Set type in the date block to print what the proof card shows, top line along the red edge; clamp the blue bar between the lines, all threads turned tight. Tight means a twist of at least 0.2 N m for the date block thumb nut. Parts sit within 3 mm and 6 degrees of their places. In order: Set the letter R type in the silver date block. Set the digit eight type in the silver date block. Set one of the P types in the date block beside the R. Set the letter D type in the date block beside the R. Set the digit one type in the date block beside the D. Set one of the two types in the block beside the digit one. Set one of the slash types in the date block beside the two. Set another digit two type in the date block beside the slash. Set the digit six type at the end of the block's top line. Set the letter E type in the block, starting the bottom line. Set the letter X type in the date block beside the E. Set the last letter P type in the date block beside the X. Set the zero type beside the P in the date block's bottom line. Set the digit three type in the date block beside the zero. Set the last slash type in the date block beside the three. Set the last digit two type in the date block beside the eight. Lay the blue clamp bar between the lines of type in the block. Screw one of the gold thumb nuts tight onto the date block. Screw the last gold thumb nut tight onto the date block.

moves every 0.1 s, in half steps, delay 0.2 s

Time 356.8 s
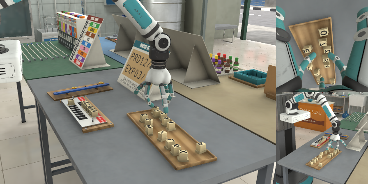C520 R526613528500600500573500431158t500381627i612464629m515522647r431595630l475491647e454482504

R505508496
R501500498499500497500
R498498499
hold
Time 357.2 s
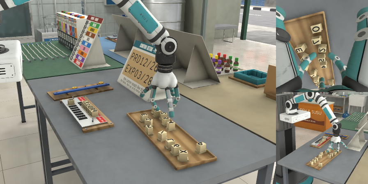C520 R529615527500600500572500431158t500381627i612464629m515522647r431595630l475491647e456485504

hold
hold
R500514500500502500500
R500530500500504500500
R500532500
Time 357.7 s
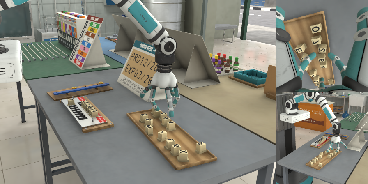C520 R529616527500600500572500430158t500381627i612464629m515522647r431595630l475491647e456486504

R500520500
hold
hold
hold
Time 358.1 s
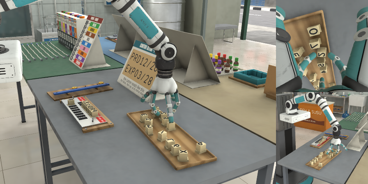C520 R529622527500600500571500429158t500381627i612464629m515522647r431595630l475491647e458490505

hold
Rm499498500l502501500
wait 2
Rm499498500l502501500
Rm499498500l502501500
Rm499498500l502501500
Rm498498500l502501500
Rl502501500
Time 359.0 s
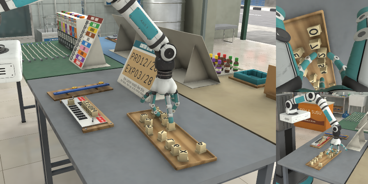C520 R529622527500600500571500429157t500381627i612464629m514518647r431595630l478493647e458489505

Rm498498500l502501500
Rm499498500l502501500
Rm499498500l502501500
Rm499498500l502500500
Rl503500500
R498486499
R498470499m498498500
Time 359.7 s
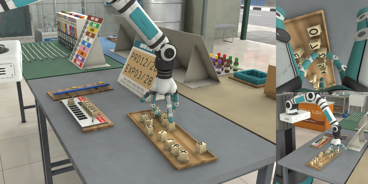C520 R529622527500600500571500429155t500381627i612464629m512517647r431595630l480493647e458489505

R498452499l502502500
R493442500l502503500
R473448508500498500500
R445462521502496501500
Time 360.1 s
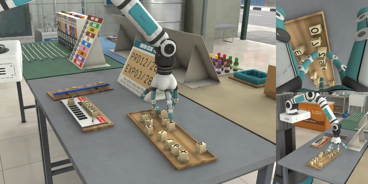C520 R529614527500600500571500429155t500381627i612464629m512516648r431595630l480493648e455483504

R415476532502494501500
R396486538500492500500
R387492542500490500500
R386496543501488503500
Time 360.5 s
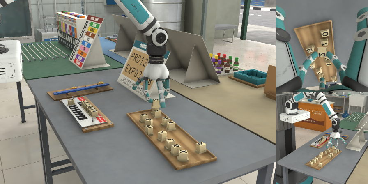C520 R515607533500600500573500432155t500381627i612464629m513516649r431595630l480494649e446471507

R386498543501488503500
R389500543502488501500
R387498542502488501500
R387498542501488503500
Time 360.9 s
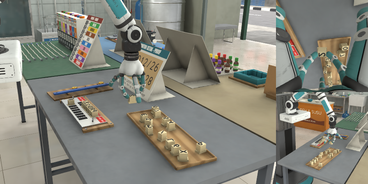C520 R487607544500600500580500439155t500381627i612464629m513516649r431595630l480494649e435462513

R387498542501488503500
R389498543502488501500
R390500541502488501500
R396504538501488503500
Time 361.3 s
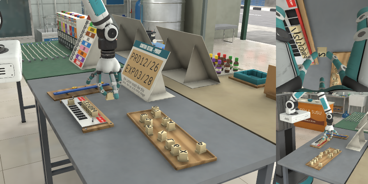C520 R466607552499600500584501446155t500381627i612464629m513516649r431595630l480494649e424457519

R415508532501490503500
R434512523502492501500
R457514514502494501500
R478512507502496501500
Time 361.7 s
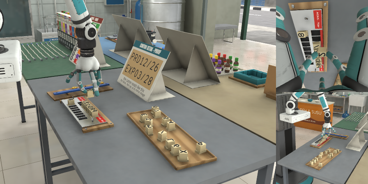C520 R445609560499600500588501453155t500381627i612464629m513516649r431595630l480494649e415455525

R492506502
hold
R499498497
hold
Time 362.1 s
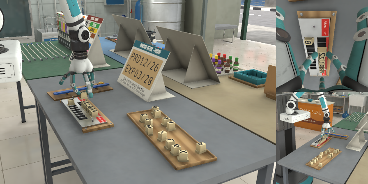C520 R441611562499600501589502455155t500381627i612464629m513516649r431595630l480494649e415456527

hold
R498512499499504502500
R497526498501506503500
R498530499
